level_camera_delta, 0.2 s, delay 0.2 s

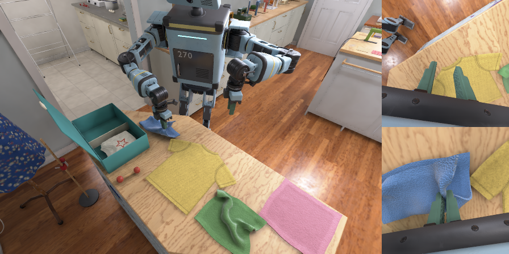R -147 750 769, 4 100 -3, 70 -5 -71, 6. L 194 577 709, 1 100 0, 5 0 -100, 32. Base. Camera 818, 0 70 71, 100 0 0

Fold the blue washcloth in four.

R506517494503500503499 L500500500 B500500500
